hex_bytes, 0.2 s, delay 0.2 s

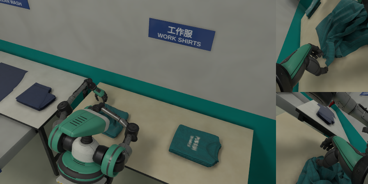R -393 1476 1400, -16 98 7, -83 -17 54, 47, tips 15 16 124, 21 78 125, 4 78 125, -13 78 121, -28 80 109. L -303 1475 1599, 5 99 11, -92 0 39, 47, tips 15 -15 124, 21 -77 125, 4 -78 126, -12 -78 122, -28 -80 109. Base. Camera 2336, 1 65 76, 100 -2 0

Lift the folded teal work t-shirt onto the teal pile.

8017586E78477F98358448008008008008008008008008008008008008008008008017947048127EE79A81C800800800800800800800800800800800800800800800800800800
